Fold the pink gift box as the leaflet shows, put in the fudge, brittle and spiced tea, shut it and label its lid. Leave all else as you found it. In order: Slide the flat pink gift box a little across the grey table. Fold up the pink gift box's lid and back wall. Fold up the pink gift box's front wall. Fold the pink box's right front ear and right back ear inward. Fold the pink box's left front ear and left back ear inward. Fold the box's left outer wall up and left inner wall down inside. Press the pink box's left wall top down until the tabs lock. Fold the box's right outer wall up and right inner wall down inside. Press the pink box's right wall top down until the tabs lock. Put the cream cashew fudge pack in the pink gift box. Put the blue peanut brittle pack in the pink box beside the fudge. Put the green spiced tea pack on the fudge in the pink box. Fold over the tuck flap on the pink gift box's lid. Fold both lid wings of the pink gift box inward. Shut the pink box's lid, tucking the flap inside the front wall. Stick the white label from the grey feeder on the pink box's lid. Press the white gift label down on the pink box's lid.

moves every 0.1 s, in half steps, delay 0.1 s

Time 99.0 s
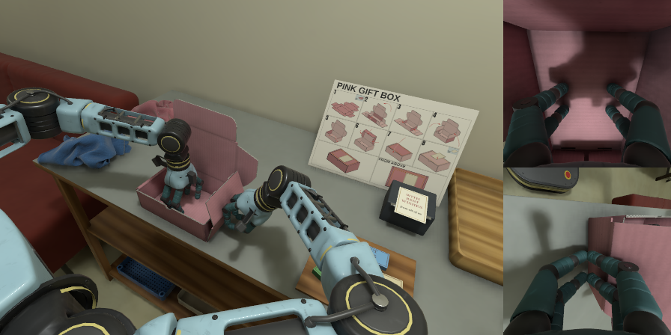C539 R497639365450582528428443540000t519493630i519507630m481506630r481494631e537579276 L460648388500600500549500587052t519535631i519467631m481464631r481536631e384581387

Li500499501
hold
R503498497i500498499m500499499r500504498 Li500498501
R530492484t500494501i500505501m500506501r500496500 Lr500497500
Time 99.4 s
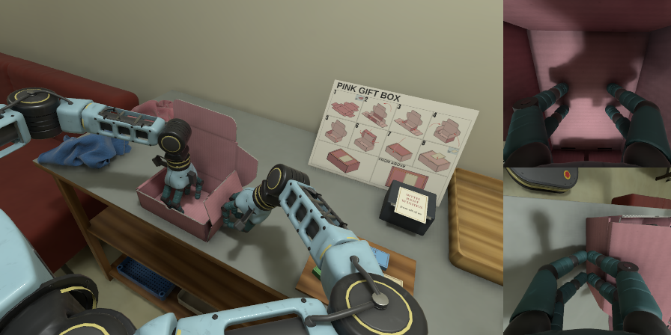C539 R497638365450582528428442540000t519493630i519507630m481506630r481494631e537579276 L460648388500600500549500587052t519535631i519467631m481464631r481536631e384581387

R559482469t500481502i500519502m500520502r500481501
R567458465497500497500t500478501i500527501m500528501r500472500 Li500497501m500501501
R559436469495500493500t500478500i500523500m500526501r500475500e502476467
R544412477493500489500t500487499m500519499r500485499e500466479 Lr500497500
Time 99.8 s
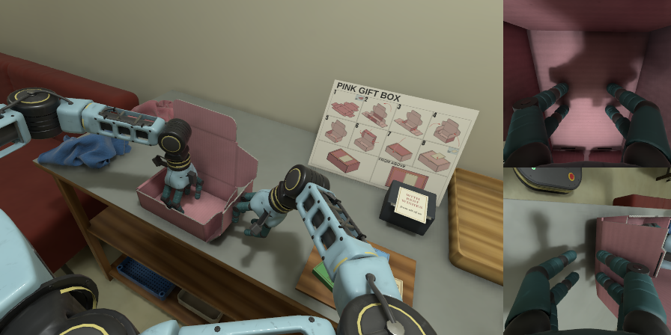C539 R507632359451583528428444540041t519472632i519529632m481529631r481471632e537577269 L460648388500600500549500587052t519535631i519466631m481464631r481536631e384581387

R531404482492500488500t500494499m500512499r500494499e498464490 Lt500501500i500496501
R518430489493498489500i500502500r500499500 Li500496500r500497500
R508466497m500499500 Lm500501500
Rm500495500 Li500495500
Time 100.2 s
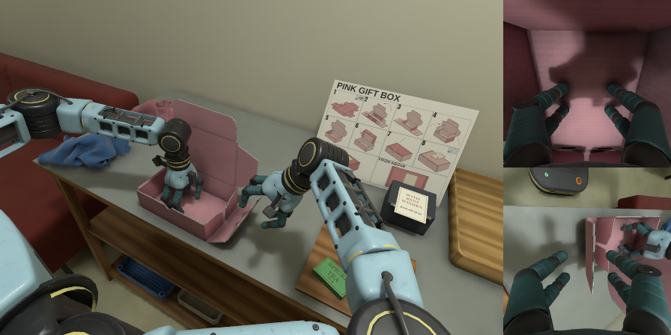C539 R512619357456586525424450542052t519466631i519534631m481540630r481466631e537573267 L460648388500600500549500587052t519535631i519466631m481465631r481535631e384581387

Rt500501500i500499500m500494501
Rr500501500 Li500495501
R501500498502502501500t500494501i500506500m500505501r500494500
R525508492503502508500t500493500i500507500r500493500 Li500494501
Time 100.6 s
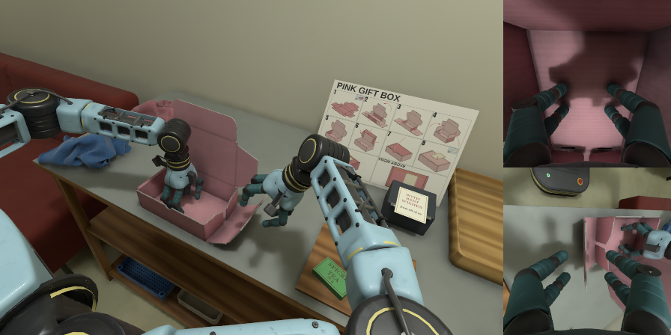C539 R512619357456586525424450542053t519465631i519534631m481535631r481465631e537573267 L460648388500600500549500587052t519535631i519466631m481464631r481535631e384581387

R550520485505502512500m500506500 Lm500502501
R557542480507500514500 Lr500498500
R547560479507500511500t500499500 Lt499501501
R521568484 Li500494501
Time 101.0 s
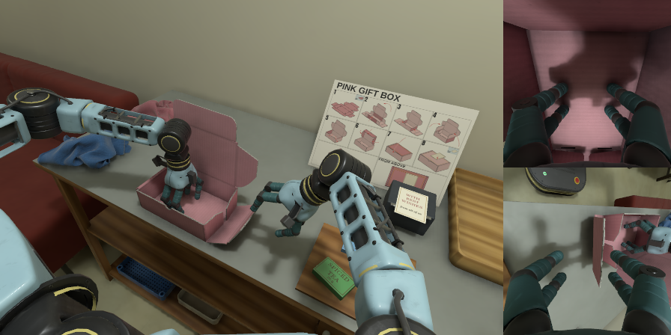C539 R521625354449582528429442540065t519459631i519540631m481541631r481460631e537577263 L460648388500600500549500587053t519535631i519466631m481464631r481535631e384581387

R498562490502502504500 Li500494501
R469532508502500504500 Lm500502500r500499500
R448500524503500508500 Lr500501500
R433480535508500515500e498496517
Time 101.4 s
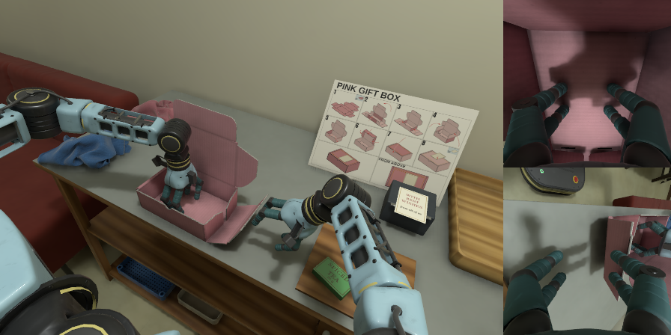C539 R517632354447579530431439539065t519459631i519540631m481541631r481459631e537579263 L460648388500600500549500587054t518535631i519465631m481465631r481533631e384581387

R428478538512500520500e500498518 Lt500501500r500502500
R425484541516500530500
R421492543518500534500 Lm500503500
R420500544516500527500
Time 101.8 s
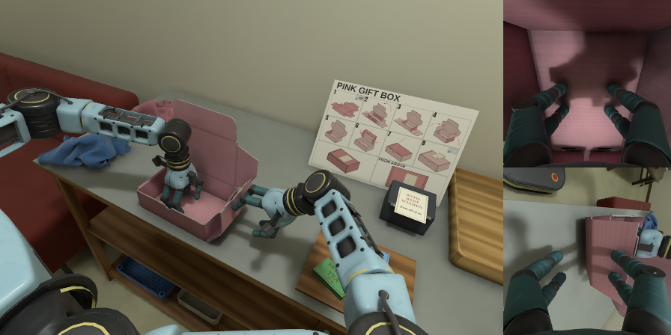C539 R504629362435567536442425533065t519459631i519541631m481541631r481459631e538580267 L460648388500600500549500587054t519535631i519465631m481465631r481534631e384581387

R418504543
R422510541500502500500e497496547
R429514537492500485500t500504500i500496500m500497500r500504500
R444514528485500471500t500506499i500491499m500491499r500508499 Lr500502500
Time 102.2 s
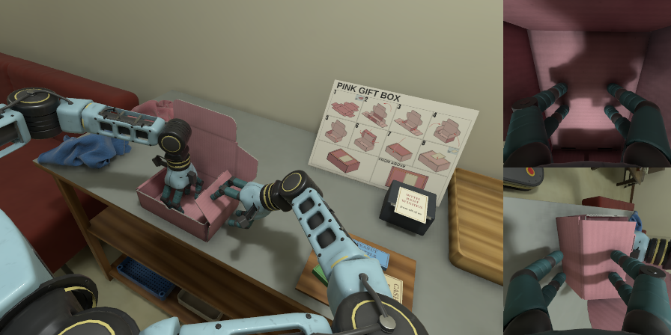C539 R490630370433564537444423532064t519460631i519540631m481541631r481460631e537581275 L460648388500600500549500587054t519535631i519465631m481465631r481534631e384581387

R458512522480500462500t500514498i500479497m500479497r500520497
R470512516478500458500t500521496i500469492m500468492r500531492 Li500494500
R478516513477500456500t500498501i500503501m500503501r500497501
R484518510480500462500t500493502i500513502m500513502r500493501
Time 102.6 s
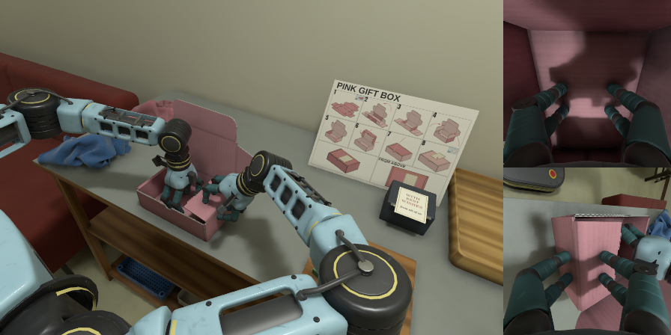C539 R485633372451583527428444541032t519472630i519520628m481520628r481472630e534573286 L460648388499600500549500587055t519535631i519464631m481465631r481535631e384581387

R484520510483500467500t500493502r500493502e474468554 Lt499501500r500501501
R492526506487500475500i500512501m500511501r500497501e479476540 Lm500502501
R499526502490500481500t500503500i500496500m500496500r500505500 Li500497501
R501524498492500485500t500506499i500486499m500486499r500510499
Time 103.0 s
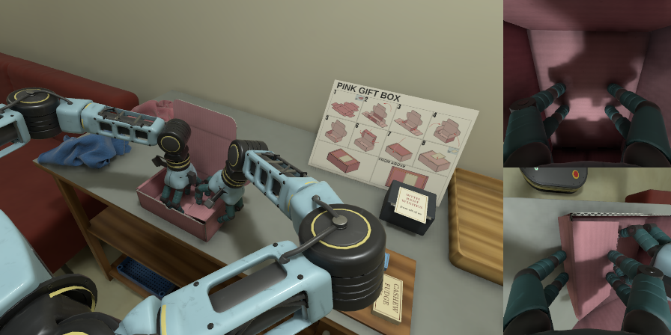C539 R484637373466592519420461545056t519465632i519537631m481537631r481465631e530568294 L460648388500600500549500587056t518536631i519463631m481465631r481535631e384581387

R501522498493500486500t500506499i500487499m500487499
R504522498493500489500t500505499r500508499 Li500498501
R504520498495500490500i500496499m500496499 Lt500500501
R505518497495500490500 Li500499501
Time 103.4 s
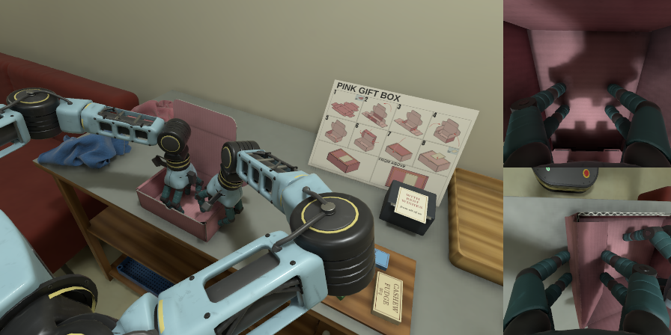C539 R485641372473595515417469547039t519470630i519526630m481526631r481471631e529567297 L460648388500600500549500587056t518536631i519463631m481465631r481535631e384581387

R505516497495500490500t500505500i500492499m500492499r500508499
R505514497t500505500r500507499
R507512495t500505500i500492499m500492499r500507499
R510510495502500501500t500506499i500491498m500491498r500508498 Lt501499500i500500501
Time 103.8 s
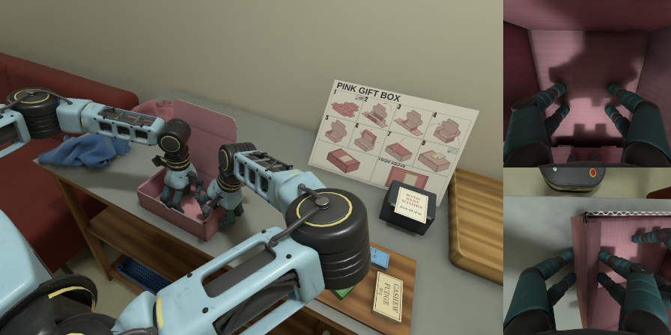C539 R486643372477596513416473547029t519476630i519521630m481521630r481478630e528568298 L460648388500600500549500587056t518536631i519463631m481465631r481535631e384581387

R510506495502500504500t500506499i500490498m500490498r500509498
R508506497502500507500t500506498i500489497m500489497r500508498 Li500501500m500501500
R508504497503500508500t500505499i500488497m500488497r500508498
R508506497503500508500t500504499i500487496m500487496r500508498
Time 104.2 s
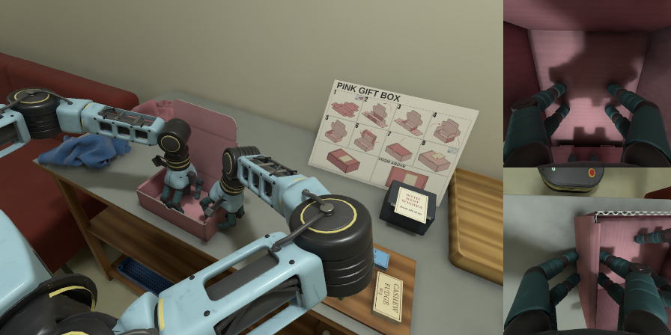C539 R487644371473595515417470547021t519482629i519520630m481520630r481483629e529569296 L460648388500600500549500587056t519536631i519463631m481465631r481536631e384581387

R508506497505500510500i500486495m500486495r500508497 Lr500500499
R507506495505500512500t500503499i500484494m500484494r500509497 Li500502500
R505506497508500515500t500503499i500483493m500483493
R505506497510500516500t500503499i500482493m500482493r500509497 Lt500499500
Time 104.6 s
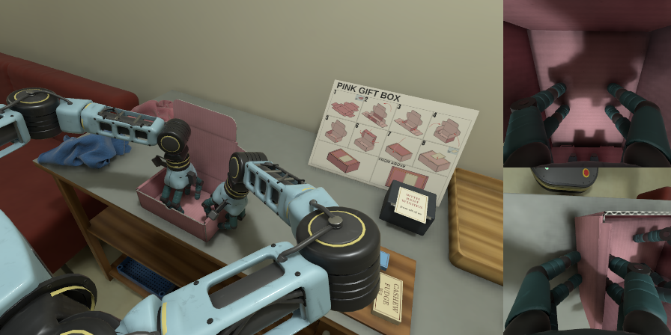C539 R487645371467593518419462546017t519485628i519518630m481518630r481486627e531572292 L460648388500600500549500587056t519536631i519463631m481465631r481535631e384581387

R505506497508500515500t500503499i500482492m500482492r500509497 Li500503500
R505506497505500512500t500504499i500481492m500481492r500510497
R504504498i500480491m500480491r500510497 Lt500498500r500500501
Rt500504499i500479490m500479490r500510497 Li500504500
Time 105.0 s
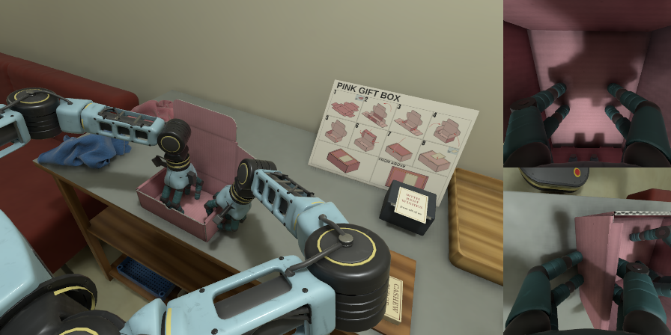C539 R488645371461589522422455544012t519487627i519516630m481516630r481489626e533574289 L460648388500600500549500587056t519536631i519463631m481465631r481535631e384581387

Ri500478489m500478489r500510497
Rt500504498r500511496 Lm500500501
Rt500505498i500477488m500477488r500512496 Li500505501
Rt500505498i500477487m500477487r500513495
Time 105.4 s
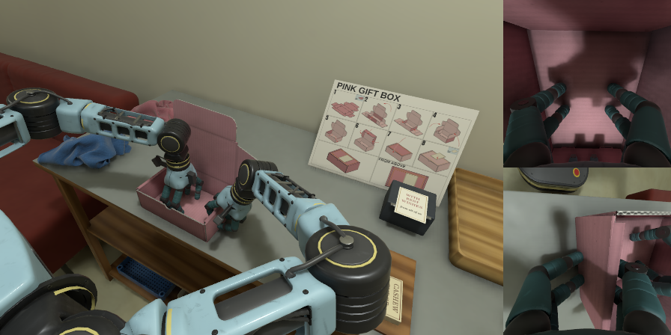C539 R488646371461589522422455544009t519488627i519514629m481514630r481489626e533574289 L460648388500600500549500587056t519536631i519463631m481465631r481535631e384581387

Rt500506498i500477487m500476487r500514495 Lr500499500
R500502500i500477486m500476486r500515494
R500504500t500507498i500476486 Lt500497500i500506500
Rt500507497i500476485m500476485r500516493 Lm500499500
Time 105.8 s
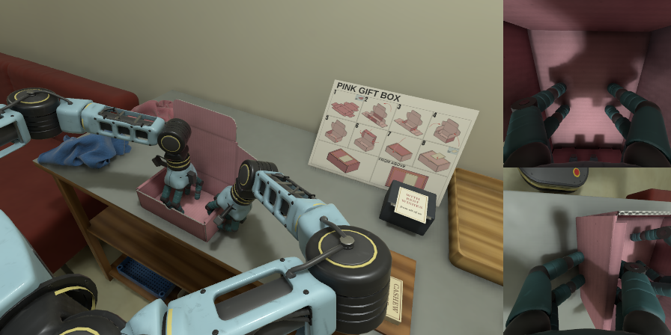C539 R488646371461589522423455544006t519489626i519512629m481512629r481491626e533574289 L460648388500600499549500587056t519536631i519463631m481465631r481535631e384581387

Ri500477486
Rr500515494 Li500507500
hold
Ri500477486
Rt500505498
Rr500514494 Li500508500
hold
Ri500478486m500478486r500513495
Rt500500501i500484491m500484491r500506499
Rt500496502i500490494m500489494r500501501 Lt500500501i500506500m500496500r500501500
Rt500494503i500494497m500493497r500497503 L497504500t500512501i500494501m500483500r500513501
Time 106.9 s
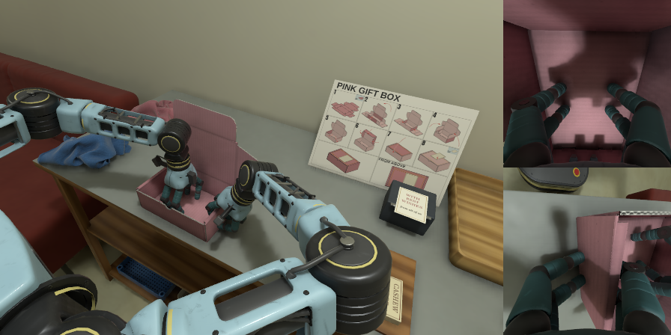C539 R488646371461589522423455544006t519489626i519511628m481511628r481491626e533574289 L460648388500600500549500587056t519535631i519464631m481465631r481536631e384581387

Rt500493503i500496498m500496498r500494504 L497488500t500514501i500492501m500481499r500516500
Ri500499499m500499499r500493504 L497464500500500497500t500516500i500489501m500483499r500516500
Ri500501500m500501500r500498501 L498438496t500507499i500491499m500496499r500506499
Rt500499500i500504501m500502500 L495422493498500496500t500501499m500502500r500500499
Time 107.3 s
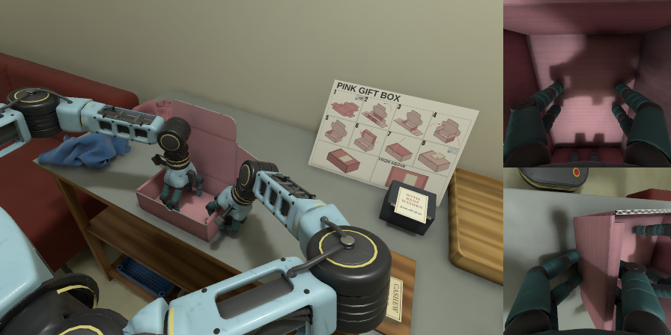C539 R488646371460589522423455544013t519482630i519511628m481513629r481484629e533575289 L460645388501600500549500587077t519550632i519456632m481448631r481550631e383579388

Rt500503500i500499501m500497500r500506499 L495416493497500495500t500498500r500497500
Rt500503500i500497500r500504500 L514424483t500498500
Rt500502500r500503500 L543438471500500500500e547470485
L566450459502502504500m500501500e576470473
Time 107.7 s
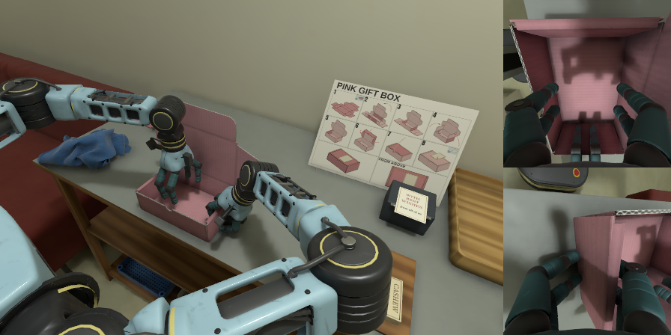C539 R488646371460589522423454544013t519483630i519513629m481514629r481485630e533575289 L461630386503600499549500587080t519549631i519452631m481451631r481548631e384574387

Rm500497499 L575454456503500505500
Ri500498500 L573470457
Rr500502499 L565492461502500501500
L557514467
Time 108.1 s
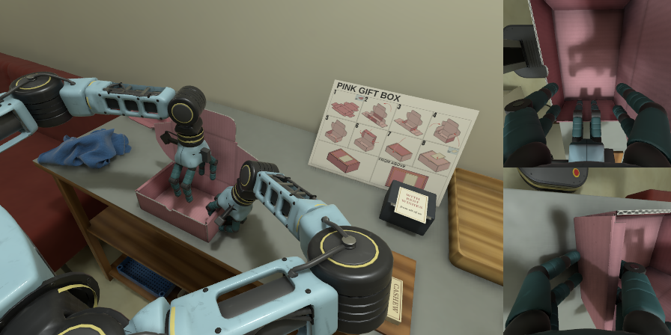C539 R488646371460589522423454544013t519483630i519513629m481514630r481485630e533574289 L474623378500600500549500587080t519548631i519452631m481451631r481548631e399570380

L549526471
L534524479
L516514487
Rr500501500
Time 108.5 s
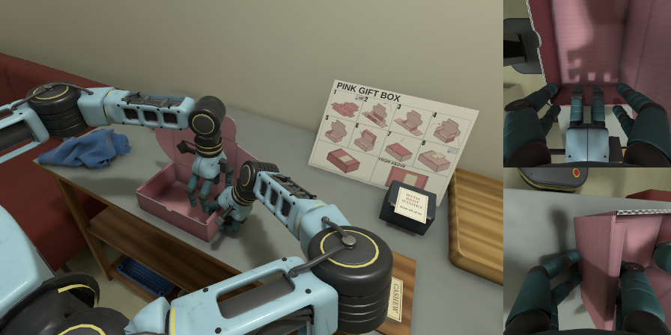C539 R488646371460589522423454544013t519483630i519513630m481514630r481485629e533574289 L483627373500600500549500587080t519548631i519452631m481451631r481548631e406573376

hold
hold
hold
Rr500502499
L496500502
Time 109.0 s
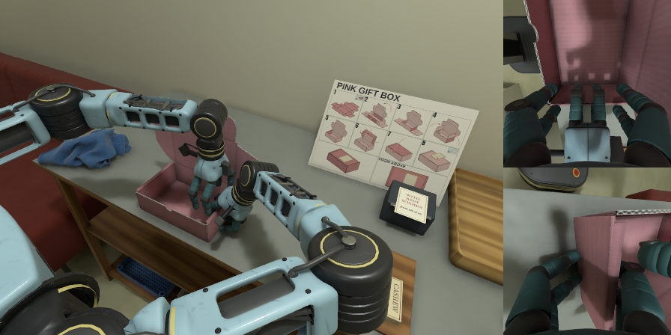C539 R488646371460589522423454544013t519483630i519513630m481514630r481485630e533574289 L483627373500600500549500587080t519548631i519452631m481451631r481548631e406573376

L493500502
L494500500
hold
R498500499
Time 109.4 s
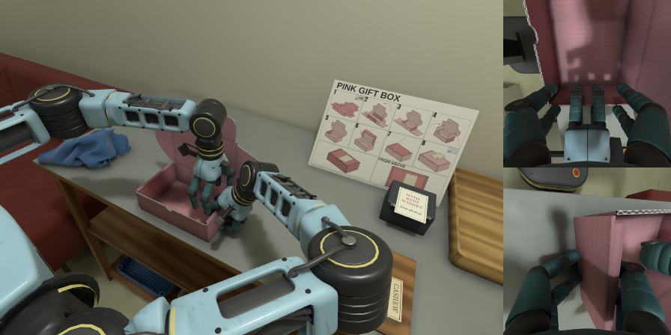C539 R488646371460589522423454544013t519483630i519513630m481514630r481485629e533574289 L483627374500600500549500587080t519548631i519452631m481451631r481548631e406573376

Ri500498499
hold
Rt500504499i500493497m500492497r500507498 L498504499
Ri500492497m500491497r500508498 L498510499500498500500
Rt500506498i500490496m500490496r500509497 L500516497500496500500
Ri500492497m500491497 L500516497500496500500
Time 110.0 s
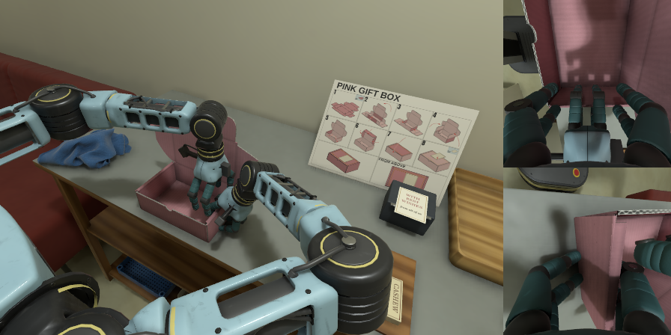C539 R488646371460589522423454544009t519485630i519510629m481511629r481487629e533575289 L483629373500600500548500588080t519548631i519452631m481451631r481548631e406574376

R497500500 L498516499500496500500
R497502500t500504499 L497514500
R497504500 L497520500
R497506500 L497524500m500501501
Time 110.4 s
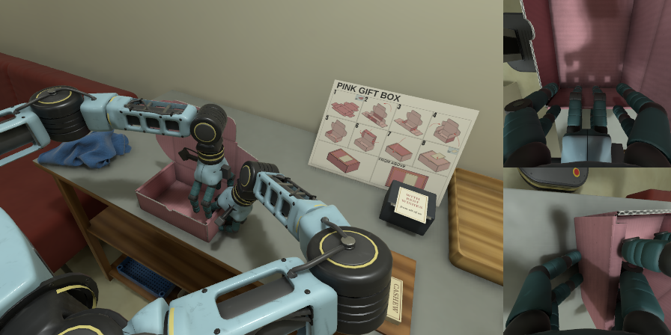C539 R488646371460589522423454544008t519485629i519509629m481511629r481487629e533575289 L483630373501600500547500588080t519548631i519452631m481451630r481548631e406575376

R497506500 L499526502
R497506500
R497506500
Lm500501502
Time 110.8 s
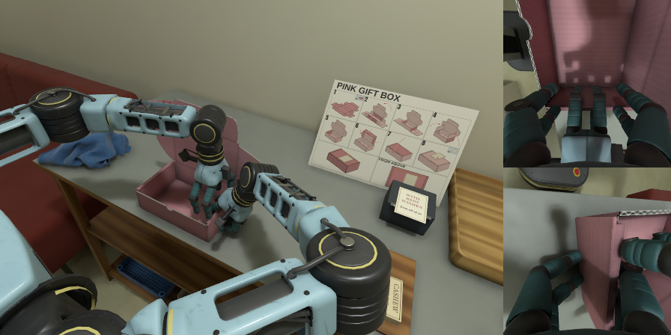C539 R489647371460589522423455544007t519486629i519510629m481511629r481488628e533575289 L483631373502600499547500588080t519548631i519452631m481451630r481548631e406575376

hold
L497520500
Lm500502502
hold
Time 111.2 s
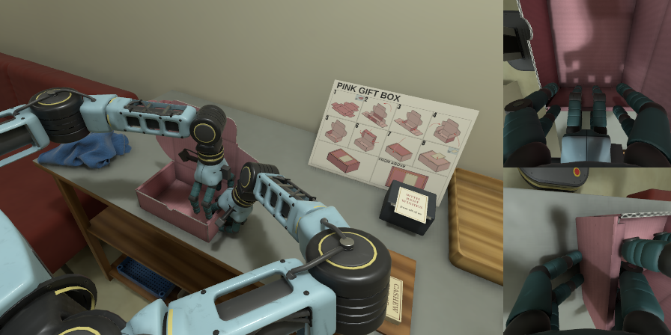C539 R489647371460589522423455544007t519487629i519510629m481511629r481488628e533575289 L483631373502600499547500588080t519548631i519452631m481451631r481548631e406575376

hold
Rt500502500i500492497m500491496r500505499 L497522500
hold
Lm500502501r500499501
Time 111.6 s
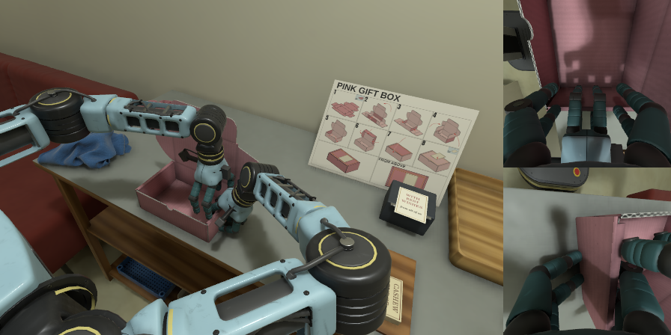C539 R489647371460589522423455544007t519486629i519510629m481511629r481488628e533575289 L483631373502600499547501588080t519548631i519452631m481452631r481548631e406575376

Ri500494497m500493497r500504499
Rt500501500i500498499m500498499r500501500
Rt500499500i500501500m500501500r500499500
Rt500497500i500503500m500503500r500497500 Lr500499502
R496502502t500495500i500505500m500505500r500495500
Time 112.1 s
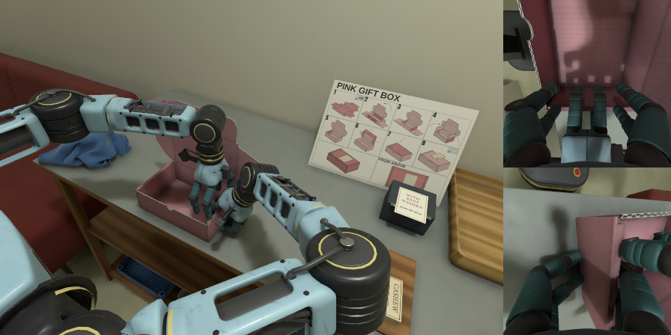C539 R488647370460589522423455544010t519485629i519511630m481513630r481487628e533575289 L483631373502600499547500588080t519548631i519452631m481452631r481548631e406575376

Rt500489501i500513501m500512501r500488502
Rt500487501i500512501m500511501r500485502
Rt500491502i500510501m500509501r500489502
Rt500492502r500494502
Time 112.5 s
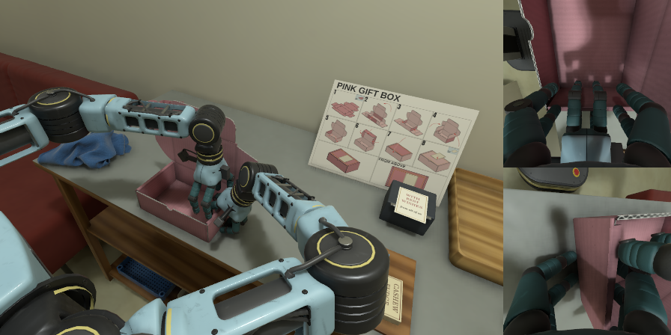C539 R488647371460589522423454544030t519477629i519523630m481523630r481477629e533575290 L483631373502600499547500588080t519548631i519452631m481452631r481548632e406575376

Rt500492502r500495502
Rt500492502r500494502 Lm500502501
Rt500491502r500494502 Lr500498500
R503506500r500493502
R504506498t500491502
R504504498t500491502
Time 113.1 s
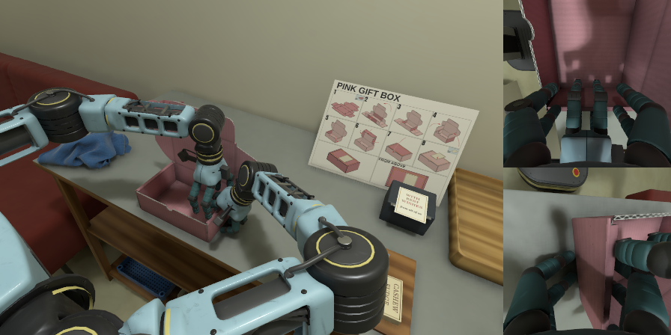C539 R488646371460589522423454544034t519475630i519525631m481525631r481476631e533575290 L483631373502600499547500588080t519548631i519452631m481452631r481548631e406576376

R504502498t500491502r500493501
R504498498500498500500r500493501e499490502 L500520500
R504494498500498497500t500492501e499490502 L497506500
R503492500500498497500e499492502 L496490502
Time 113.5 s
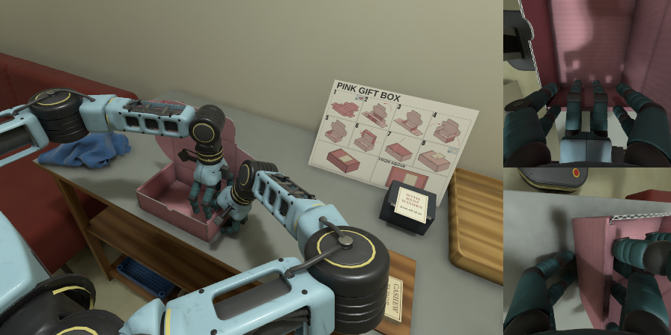C539 R488645371460589522422455544038t519471632i519525631m481525631r481471632e533574290 L483631373502600499547500588080t519548631i519452631m481452631r481548631e406575376

R501490498r500502499e500494500 L493472502m500503501e500478497
R498486499500498500500t500502499i500498500m500498500r500505499 L487458502m500502500e494472500
R495480496500496497500t500509498i500493499m500492499r500510498 L466454513m500499499r500501500e474474515
R495474496497496495500t500513497i500488497m500487497r500514497 L444460526e453480528
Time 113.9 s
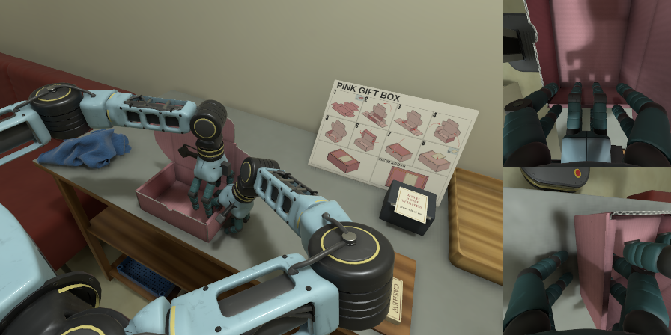C539 R489644371461590521421455543040t519468632i519524631m481525631r481472631e533572289 L482626374500600500547500588080t519548631i519452631m481454632r481547632e404571377

R497454500493498486500t500501500i500501500m500501500r500501500 L426466537e435486536
R496434505490500481500t500499501i500506501m500507501r500496501 L425472538e433486532
R493416502487500473500 L447480525
R491412498485500471500m500505501 L472490511
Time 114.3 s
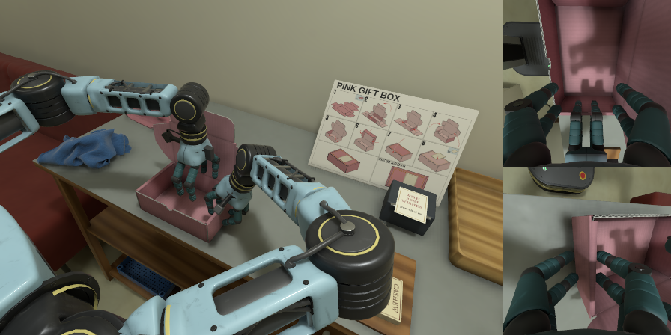C539 R489635371468593517417464544033t519474631i519523630m481523630r481476631e530565292 L470620381501600500546499589080t519548631i519452631m481452631r481548632e392568383

R493436496490500478500
R497468497493500489500
R498492499
hold
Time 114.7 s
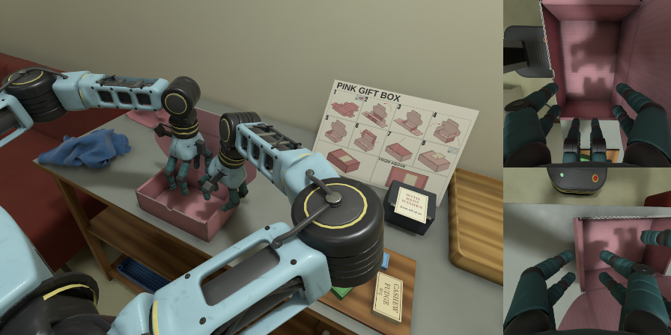C539 R488625370480597511414477546035t519474631i519525631m481526631r481474631e528560294 L468619381500600500547500589080t519548631i519452631m481452631r481548632e392568384

L498500499
hold
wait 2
R498500496
hold
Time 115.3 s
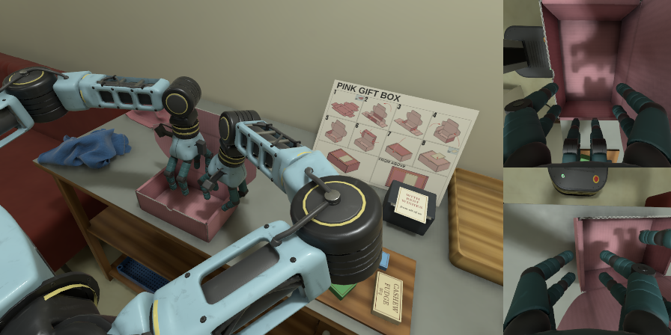C539 R488625370480597510414477546035t519474631i519525631m481526631r481474631e528560294 L468620381500600500547500589080t519548631i519452631m481452631r481548632e392568384

hold
hold
R479476461e505482475 L454492511495484488500t500495500i500506500m500506500r500495500
R470456424t500494500i500506500m500506500r500494500 L409486520491468477500t500489500i500512500m500512500r500489500
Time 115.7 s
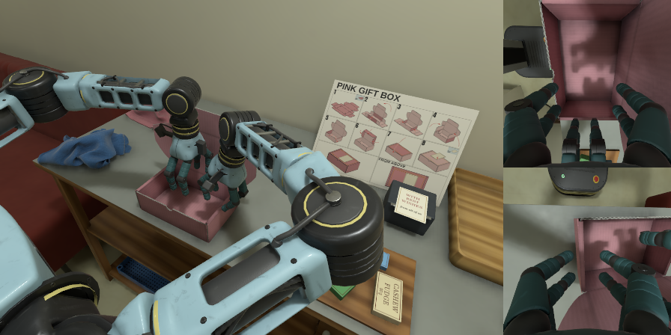C539 R488624370480597510414477546035t519474631i519525631m481526631r481474631e528559293 L468619381500600500546500589080t519548631i519452631m481452631r481547632e389568385

R509460416498500496500t500486500i500515500m500515500r500485500 L377480529491464471500t500489500i500512500m500512500
R565480430497498495500 L371478534491468474500t500489500i500512500m500512500r500489500
R613498444495498493500e527520426 L375480538493476478500t500488500i500512500m500512500r500489500
R631504449494498492500r500496500e523522427 L380482542493480481500t500488500i500512500m500512500r500488500
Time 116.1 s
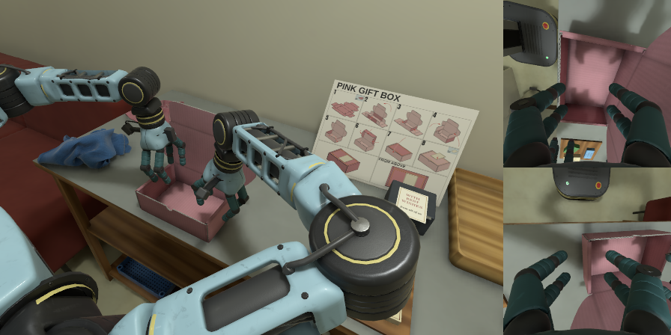C539 R492619356482598510413479545060t519461631i519538631m481538631r481462631e533559278 L448616387518598497527498596053t519535631i519465631m481465631r481536632e358571389

R634504449494498492500e516522435 L380480542494482482500t500488500i500512500m500512500r500488500
R629502447495498490500e512522437 L377478539496482480500t500496499i500505499m500505499r500494499
R629504447495498490500 L377474536497482482500t500489497i500517495m500517495r500483495
R629504447495498490500 L378472535496484483500t500496499i500505499m500505499r500494498
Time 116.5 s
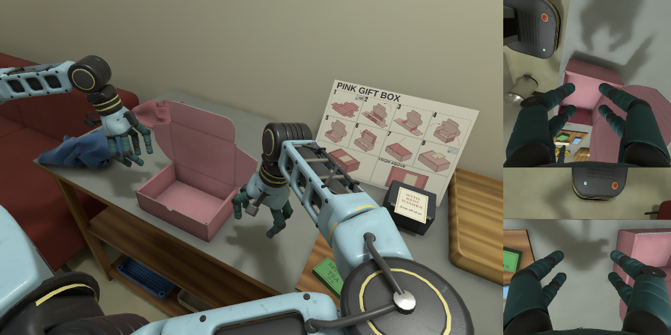C539 R517619347486599508412484545064t519460631i519540631m481540631r481460631e536564265 L427612395532595497515499599030t519523631i519477631m481477631r481524631e332574382

R632504447493498489500 L379470536497484485500t500491498i500513497m500513497r500486496
R632504447493498489500 L386472534496486486500t500503501i500495502m500495502r500504502
R632504447493498489500 L421480525498490490500
R632504447495498490500e500506484 L461490512
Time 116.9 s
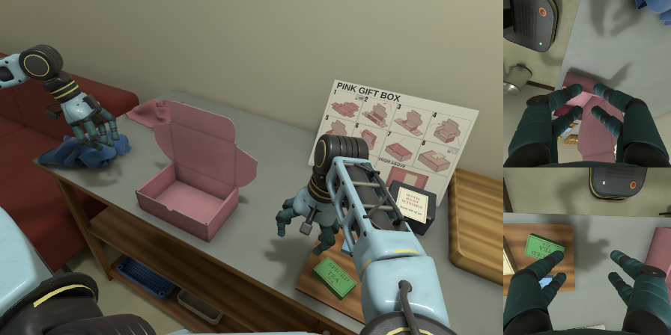C539 R541620337491599505411490544064t519460631i519540631m481540631r481460631e536568258 L406607402542591498505499600017t519518630i519484629m481485629r481516629e316577369

R634504449495498490500 Lt500502501
R631506449496498489500
R621516451496500489500
R610528455495500490500
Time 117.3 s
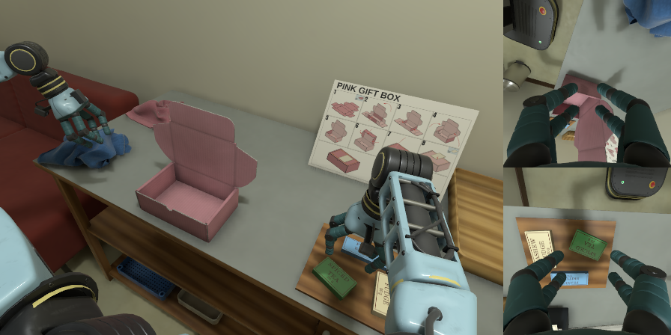C539 R565621328495600502410495543064t519460631i519540631m481540631r481460631e536569257 L404606403542591499504500600026t519521631i519479631m481479631r481521631e315577368

R598548460497500492500
R581558467498498493500
R551544478
R523522488
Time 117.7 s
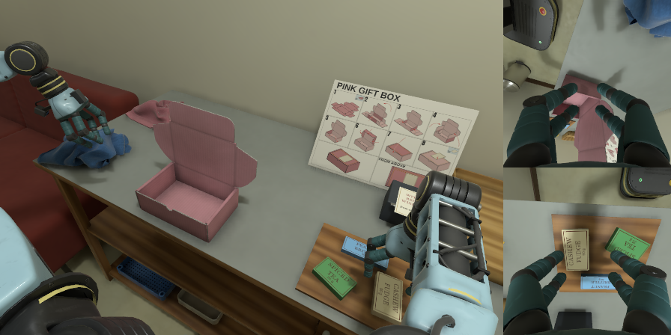C539 R581630321498600500409498542064t519460631i519540631m481540631r481460631e537571259 L404606403542591499504500600026t519521631i519479631m481479631r481521631e315577369

R507504495
hold
hold
R502528501e499500507
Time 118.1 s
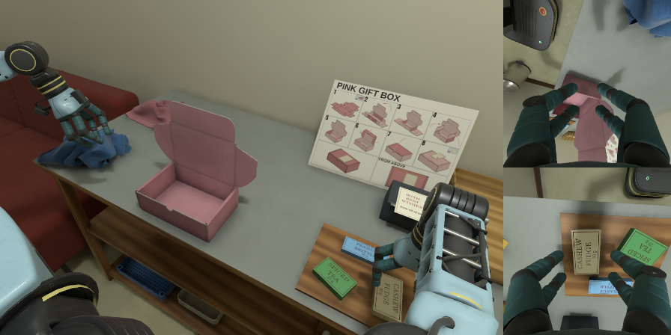C539 R583631320499600500409499542064t519460631i519540631m481540631r481460631e537572260 L403606403542591499504500600026t519521631i519479631m481479631r481521631e315577369

R503554503498500499500e501510514
R503566503e501516514
R500560500e502520510
R500548497
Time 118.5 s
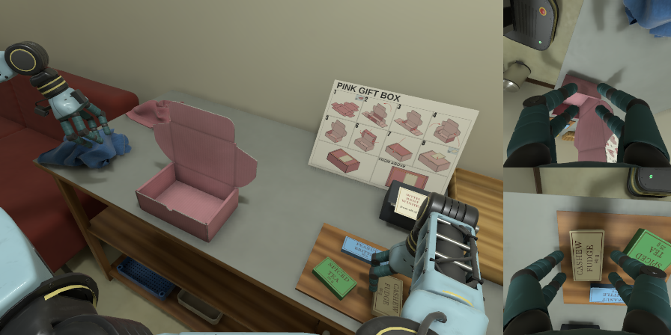C539 R584641321500600499409500542064t519460631i519540631m481540631r481460631e537574262 L404606403542591499504500600026t519521631i519479631m481479631r481521631e315577369

R498536496501502498500
R498520499
hold
R498500499
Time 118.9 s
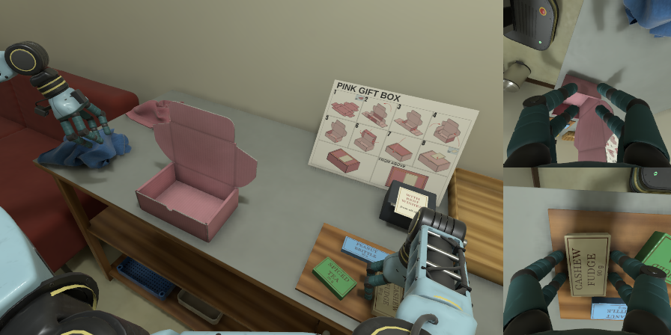C539 R584647321500600500410500543064t519460631i519540631m481540631r481460631e537576262 L404606403542591499504500600026t519521631i519479631m481479631r481521631e315577369

Rt500505500i500495500m500495500r500505500
hold
Rt500505500i500495500m500495500
Rt500505500i500495500m500495500r500505500
